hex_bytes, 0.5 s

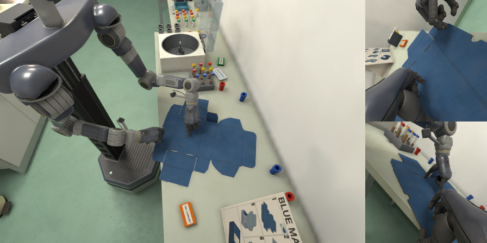R -140 816 453, 25 96 12, 87 -27 41, 27, tips 16 18 107, 16 76 108, 6 44 74, -10 40 66, -21 39 60. L 47 823 530, 22 97 -5, 22 1 98, 62, tips 14 7 124, 13 -97 125, 6 -43 74, -10 -41 66, -22 -39 60. Base. Camera 838, 0 82 57, 100 0 0

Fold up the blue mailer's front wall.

7EB82081B800800800B9480080080080080080080080080080080080080080080080080080080080080062E8077E28098147F2800800800800800800800800800800800800800
